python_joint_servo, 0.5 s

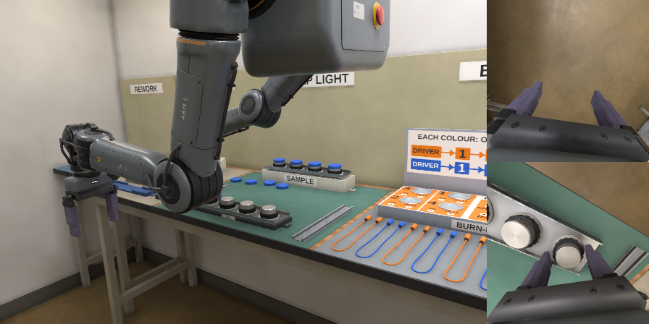R joints 39 -8 20 42 59 -68 -10, 576 -304 48, 0 0 -100, 84 54 0, 65. L joints 13 -3 -2 91 -11 -104 13, 500 199 132, 0 0 -100, 0 100 0, 94. Torso joints 568. Base. Camera -315 687 450, 58 -79 -21, -81 -58 -6
right.servo_j([0.689, -0.135, 0.345, 0.737, 1.024, -1.195, -0.181])
right.gripper.move(0.065)
left.servo_j([0.219, -0.055, -0.030, 1.589, -0.196, -1.814, 0.232])
left.gripper.move(0.094)
torso.move(0.568)
base.move(0.000, 0.000, 0.000)

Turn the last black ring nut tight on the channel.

right.servo_j([0.540, -0.037, 0.115, 0.910, 0.629, -1.413, -0.875])
